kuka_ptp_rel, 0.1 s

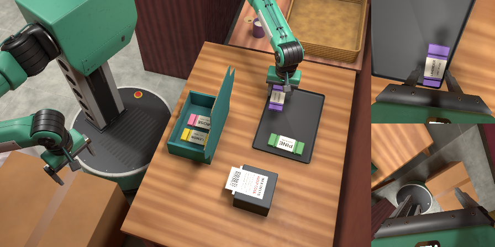R joints 114 78 -101 124 -79 97 -133, 435 -383 189, 0 0 -100, 0 -100 0, 110. L joints 83 44 -90 78 86 -85 -30, 686 318 25, -1 0 -100, -91 -42 1, 62. Torso joints 506. Base. Camera 1031 -484 1103, -41 37 -83, 75 66 -7

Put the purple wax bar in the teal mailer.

L: PTP_REL {A1 0.02, A2 -0.04, A3 0.04, A4 -0.09, A5 0.10, A6 -0.08, A7 0.02}
L: GRIP(59.8)
